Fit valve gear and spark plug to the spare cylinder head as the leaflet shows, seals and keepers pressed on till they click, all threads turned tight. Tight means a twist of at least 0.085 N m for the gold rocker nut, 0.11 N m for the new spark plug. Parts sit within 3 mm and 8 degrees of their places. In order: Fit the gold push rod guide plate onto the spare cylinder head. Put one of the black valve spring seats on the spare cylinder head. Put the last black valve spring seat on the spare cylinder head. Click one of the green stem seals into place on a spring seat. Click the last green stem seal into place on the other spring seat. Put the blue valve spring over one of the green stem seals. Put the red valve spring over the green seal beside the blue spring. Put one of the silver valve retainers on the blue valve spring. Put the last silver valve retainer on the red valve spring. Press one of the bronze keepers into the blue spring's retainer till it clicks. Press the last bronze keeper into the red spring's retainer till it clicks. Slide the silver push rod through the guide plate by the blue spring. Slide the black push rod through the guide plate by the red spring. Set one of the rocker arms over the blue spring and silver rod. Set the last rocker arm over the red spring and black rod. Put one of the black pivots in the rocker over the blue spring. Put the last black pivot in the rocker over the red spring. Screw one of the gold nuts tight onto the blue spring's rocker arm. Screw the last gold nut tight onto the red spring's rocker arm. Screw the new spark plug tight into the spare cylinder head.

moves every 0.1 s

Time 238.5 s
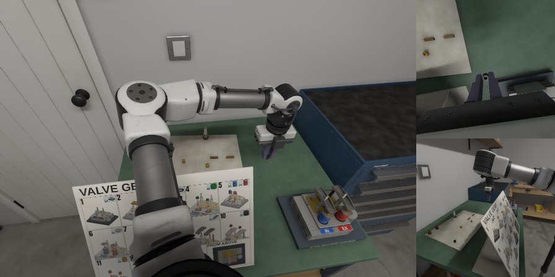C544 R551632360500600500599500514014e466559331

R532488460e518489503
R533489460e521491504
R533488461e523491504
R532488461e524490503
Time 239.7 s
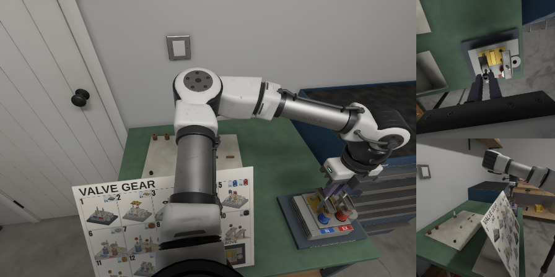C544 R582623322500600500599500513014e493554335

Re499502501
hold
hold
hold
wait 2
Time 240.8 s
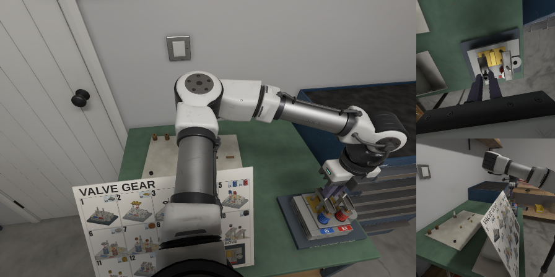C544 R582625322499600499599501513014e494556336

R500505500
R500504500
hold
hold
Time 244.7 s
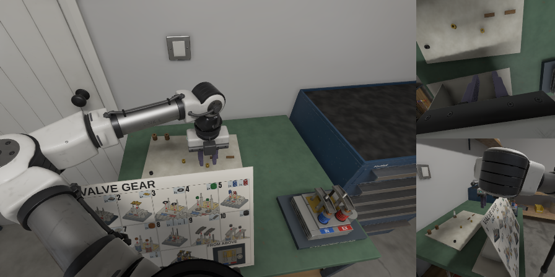C544 R495625350500600500599500514029e423564300

R449513516e482509474
R449513516
R449512516
R449512516
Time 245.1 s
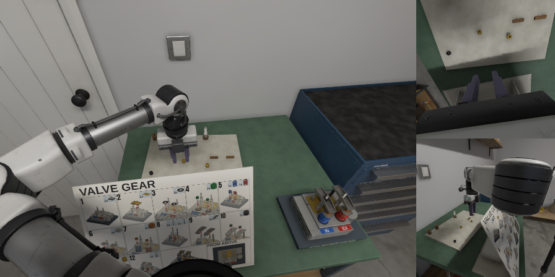C544 R473630357501600500599499514029e415569289

R449512516e491506483
R449512516e494503487
R449513515
R453516514
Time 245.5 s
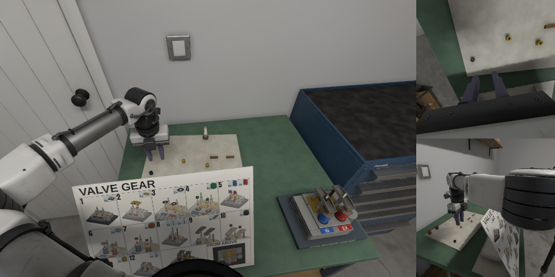C544 R451635364501600500599499514029e412572283

R460518513
R476518508
R492515503
R499510501
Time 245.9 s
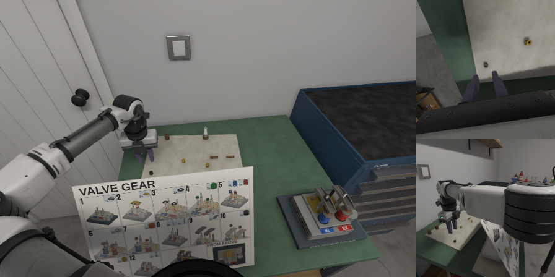C544 R443642367501600500599499514029e412577282

R500506500e500500500
Re500498500
hold
hold
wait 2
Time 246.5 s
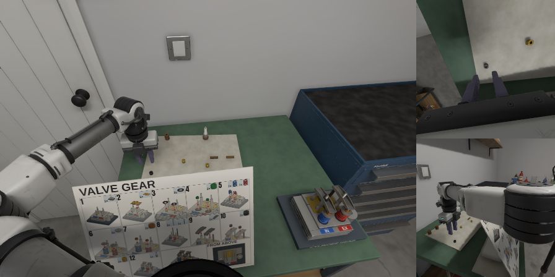C544 R443644366500600500599500514029e412577282

Re501485501
Re503471503
Re505465504
Re507465505
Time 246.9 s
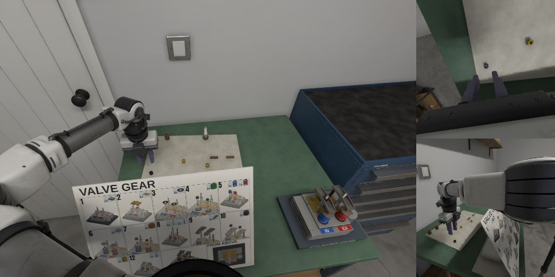C544 R443644366500600500599500514029e413567283

R500499500500501500500e509466506
Re510469506
R500500500500500500500e508478505
hold
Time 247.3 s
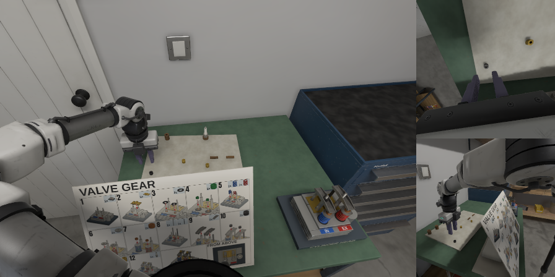C544 R443644366500600500599500514029e417555286

hold
hold
hold
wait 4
R500509500500500500497
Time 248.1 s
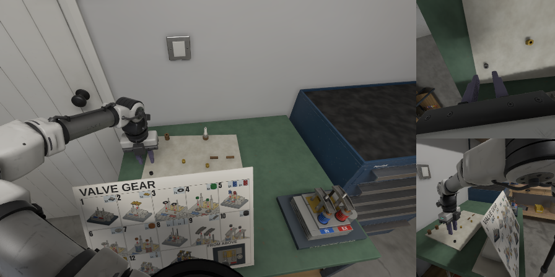C544 R443644366500600500599500514029e417555286

R501520500
R501528500
R501531499e500515507
R500528499e500512505
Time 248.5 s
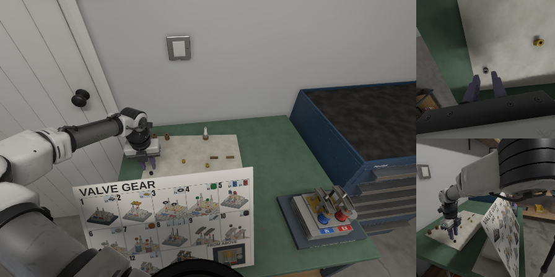C544 R443655366500600500599500514026e416560288

R500522499500500500497
R500512500
hold
hold
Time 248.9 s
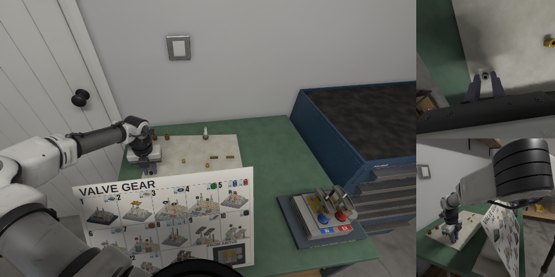C544 R443661366501600500599499514023e416564289

R500500500500500501497
hold
R500500500500500500497
hold
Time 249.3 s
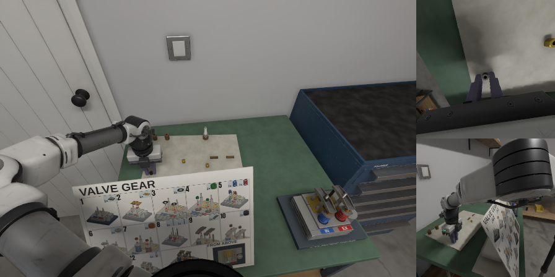C544 R443661366500600500599500514017e416563289

R500500500500500500497
hold
R500500500500500500497
hold
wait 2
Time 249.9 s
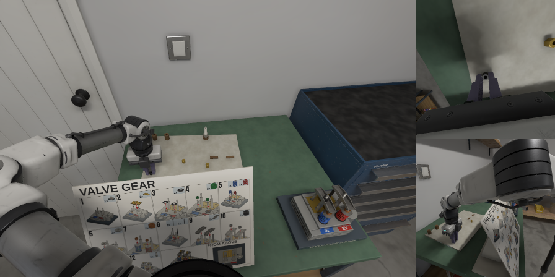C544 R443661366500600500599500514014e416563289

R500490500
R500478500
R500464500e501480493
R501454500e503472491
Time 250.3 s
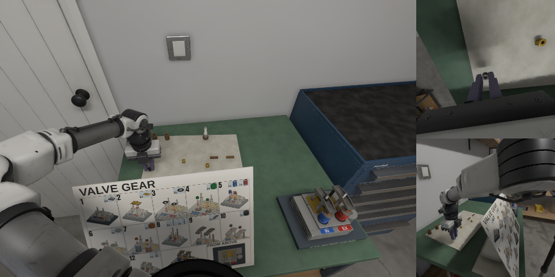C544 R443652366500600500599500514014e416559287

R505448499e503473489
R511448497e499486488
R525458493e497497492
R539470489e499500498
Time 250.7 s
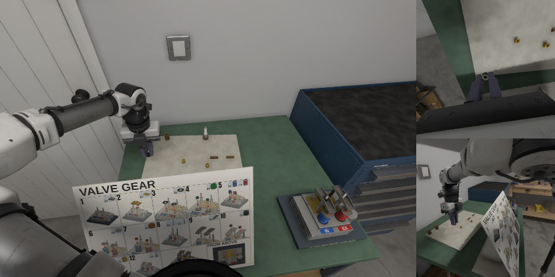C544 R449631365500600500599500514014e417552283

R549483487e504496505
R554492486e504501510
R555496485500500499500e504508515
R554497485
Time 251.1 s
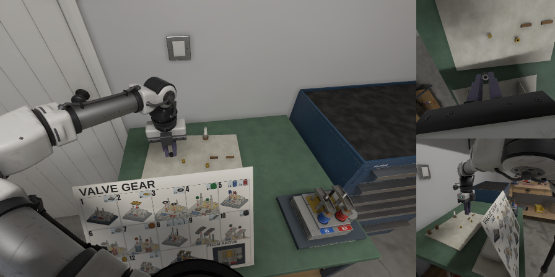C544 R471626358500600500599500514014e418552287

R554497486
R555497485e517493524
R555497485e520491525
R555496485e519503529
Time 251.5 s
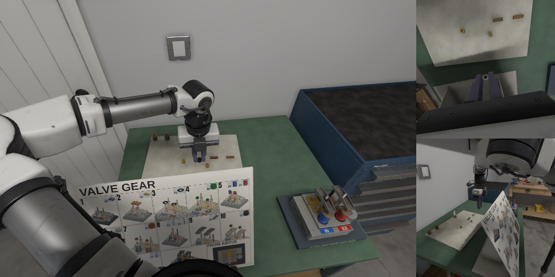C544 R494624352500600500599500514014e425550297

R555496485e520512532
R555497486
R554497486
R555495485e536493531
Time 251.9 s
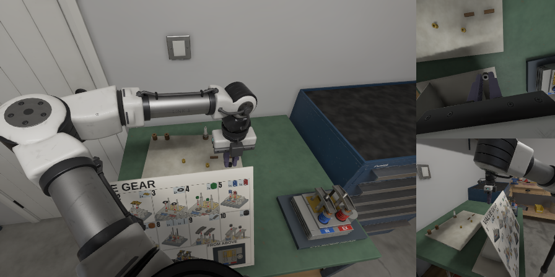C544 R518622345500600500599500514014e436552311

R555496485e538492529
R554497485e541494528
R554497485e543496526
R554496485e544507527
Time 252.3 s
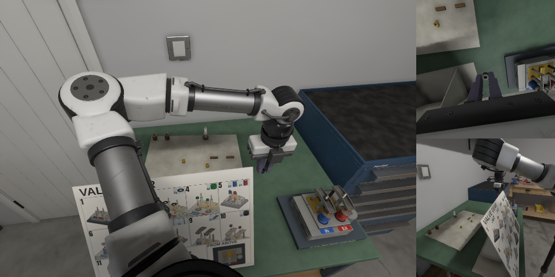C544 R542621339500600500599501514014e454549323

R555496485e546516527
R555496485e549509522
R554496485e551501516
R554496485e552497511
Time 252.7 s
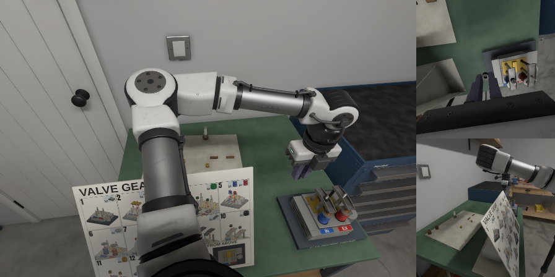C544 R565619332499600500599501514014e476553333

R554497485e553498508
R554497485e553500505
R551500486e550502502
R545504488e544506500
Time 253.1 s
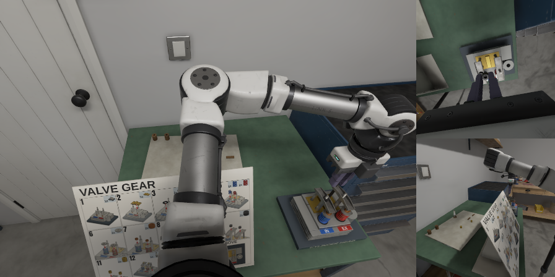C544 R588619326499600500599501514014e499553335

R528509492e527507500
R511514497e509507501
R501511500e500504501
R500506501500500499500
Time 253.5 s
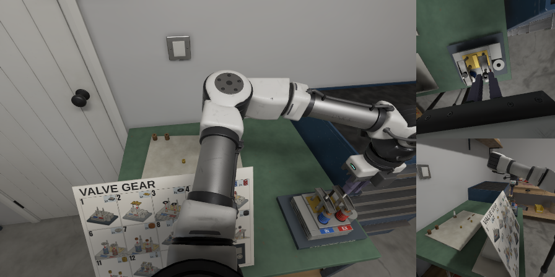C544 R596623324499600500599501514014e507555335

hold
hold
hold
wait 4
R499503499
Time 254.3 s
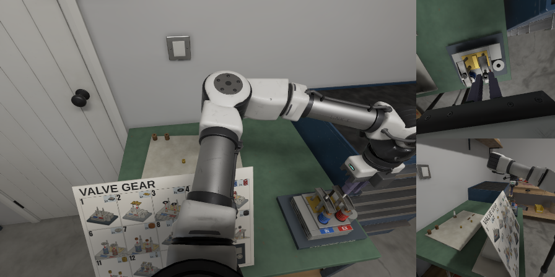C544 R596623324500600500599500514014e507556335

R499505499
R500505499
R500505500
R500505500
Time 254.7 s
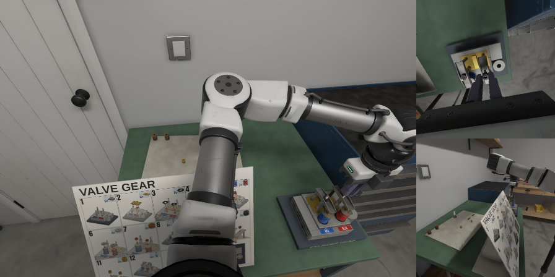C544 R595625324500600500599500514014e507557335

R500504500
hold
hold
hold
R500503500
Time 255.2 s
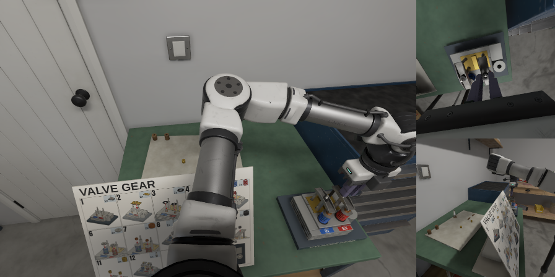C544 R595627324500600500599500514014e507557335

R500506500
R500507500
R500506500
hold
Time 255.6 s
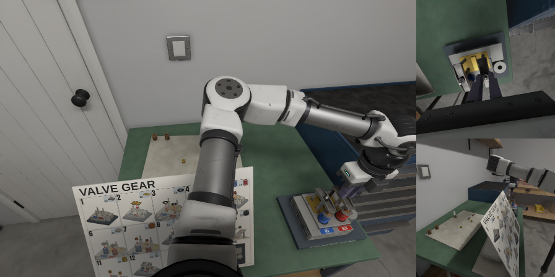C544 R595629324500600500599500514014e507559336

R500501500500500500509
hold
hold
hold
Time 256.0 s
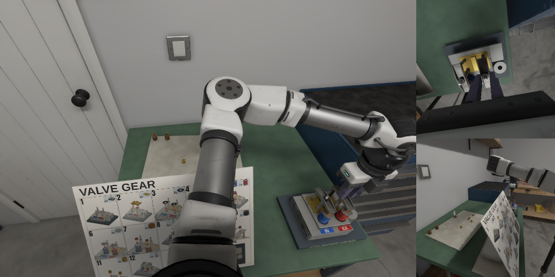C544 R595629324500600500599500514023e507559336

hold
hold
R500491500
R497483501500500500505
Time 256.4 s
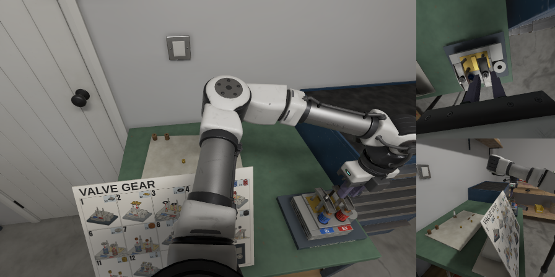C544 R595628324500600500599500514023e507558336

R487482507500498500500e484489499
R474487513500496500500e473489499
R463497519500495500500e463494500
R457507523500494500500e457501500
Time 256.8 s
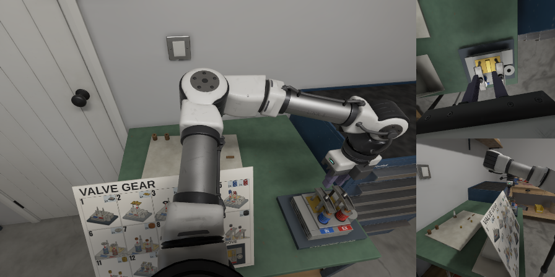C544 R583623330500600500598500520028e496555335

R455512524500493500500e456504498
R454512524500493501500e457504496
R454512524500493501500e458504494
R454512524500493500500e459503491
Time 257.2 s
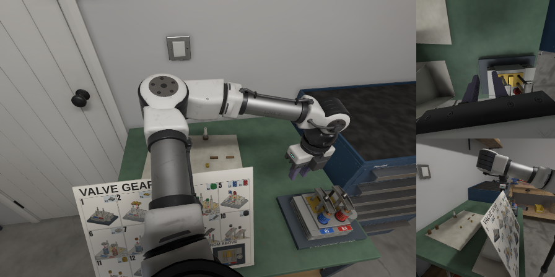C544 R563629341500600500595500530028e477556334

R454512524500493500500
R455511524500493500500
R455512524500494500500
R454512524500494501500e467504486
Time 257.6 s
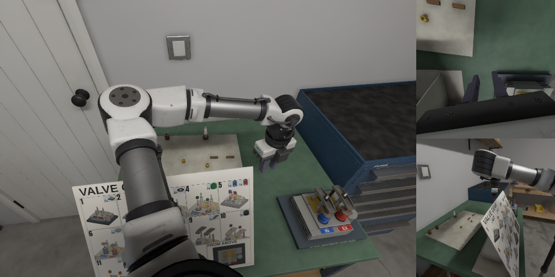C544 R544634351501600500592499539028e459559329

R454512524500493501500e469502485
R454511524500493500500e472504485
R454512524500493500500e474505485
R454512524500493500500
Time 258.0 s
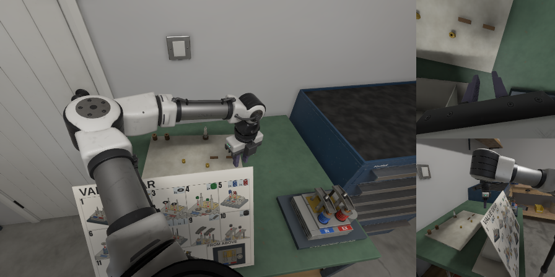C544 R524639361500600500587500549028e447561322

R455511524500493500500
R455511523500493501500
R457511522500494501500e484505488
R461510520501494500500e487505490
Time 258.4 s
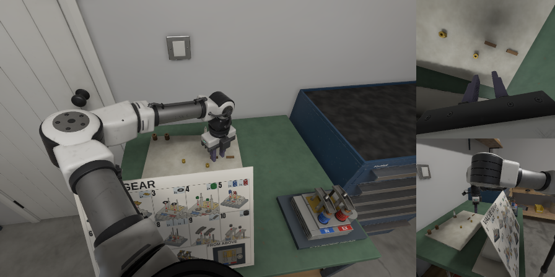C544 R505644371500600500582500557028e438564316

R471507515501496500500e491504493
R482505509500498500500
R492502505
R496501503500499501500
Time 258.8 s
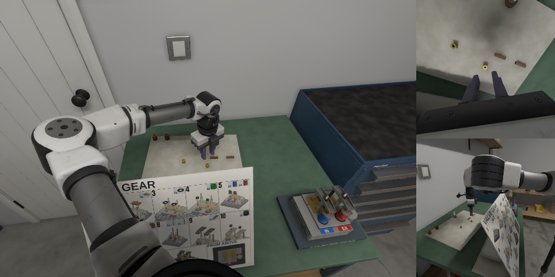C544 R498646375500600500580500560028e435566314

hold
hold
hold
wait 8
R500506500500499500495
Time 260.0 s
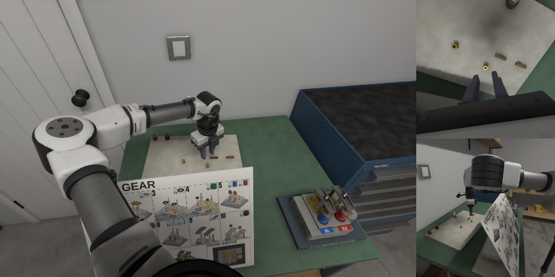C544 R498646375500600500580500560028e435566314

R500513500500498500500
R500521500500496500500
R500525500500496500500
R500524500500496500500e501510502
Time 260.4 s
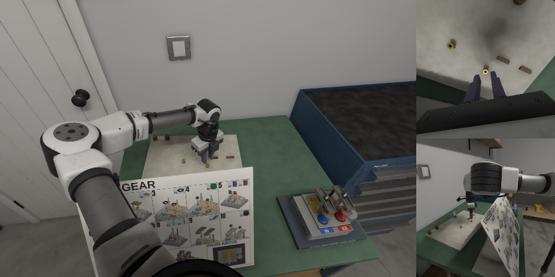C544 R498654375500600500577500564023e435571315

R499521500501497500500e501509502
R499516500e500508501
R500512499e501505501
R500507500
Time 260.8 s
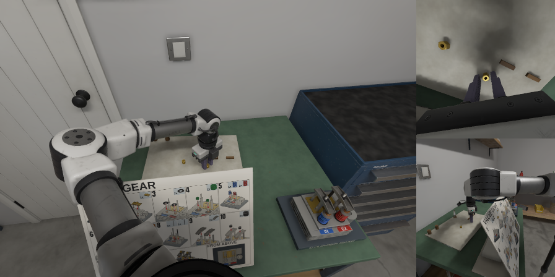C544 R498661375500600500575500566023e436574316

hold
hold
R500500500500500500495
hold
hold
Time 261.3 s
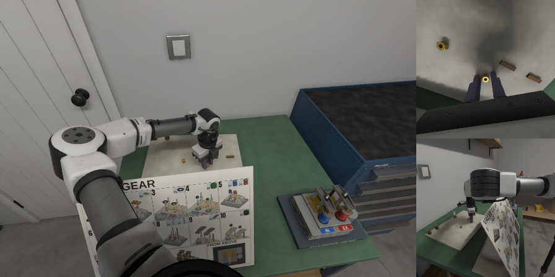C544 R498661375500600500575500566023e436573316

hold
hold
R500500500500500500495
hold
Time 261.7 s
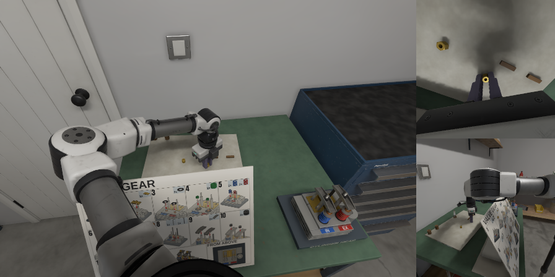C544 R498661375500600500575500566014e436573316

R500500500500500500496
hold
R500500500500500500496
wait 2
R500491500
R500480499
R500468499
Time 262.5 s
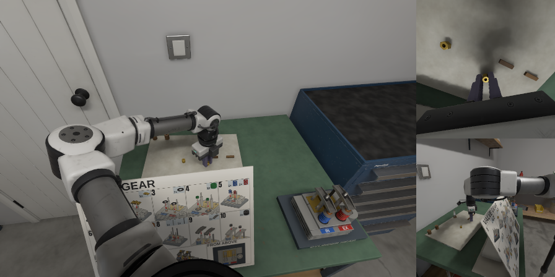C544 R498657375500600501575500566013e435572315

R504461498e499477496
R518466489499498500500
R534477480499497500500
R542485474500497500500
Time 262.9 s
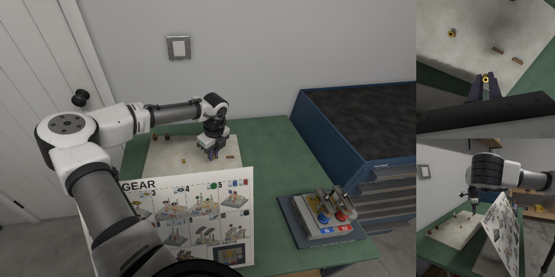C544 R505644370500600500574500567013e437564316

R543486473500497500500e515488510
R543487472500496499500e519488512
R544487473500496499500e521490513
R544488473499497499500e523492514
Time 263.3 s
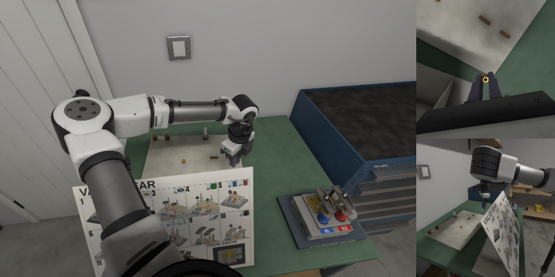C544 R524638359500600501570500571013e445560321

R543488473499497500500e525491514
R543487473500497500500e528491514
R543487473500497500500e530492514
R543487473500496499500e532492513
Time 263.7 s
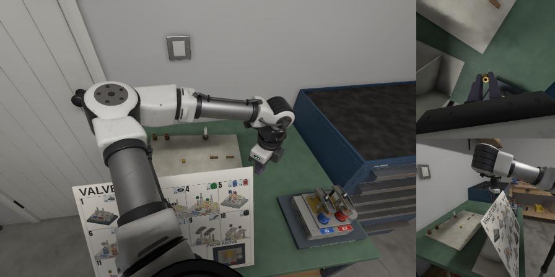C544 R542633347499600500567500575013e457555327

R544487473500496499500e533491512
R544488472500497500500e537492512
R543487473500497500500e539492510
R543487473500497499500e540492508
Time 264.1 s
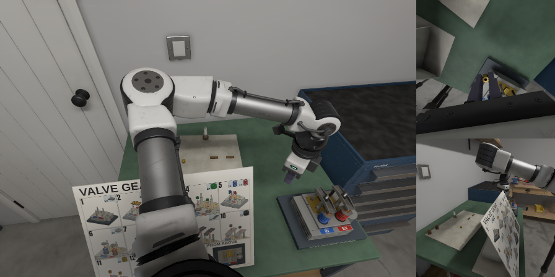C544 R561627335500600501562500578013e473552331

R543487473499497499500e541492506
R541488474500497500500e541494505
R536490477500497500500e537496503
R524498485e525498501
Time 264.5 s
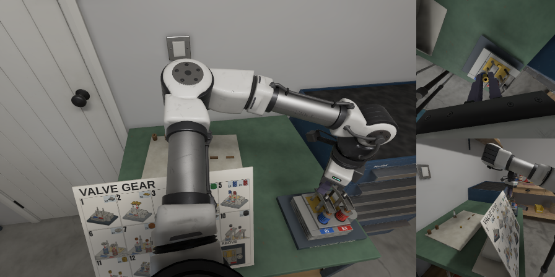C544 R578622324499600500559500581013e490549334

R511505493500499499500e511502501
R504506498
R501504500
R500502500
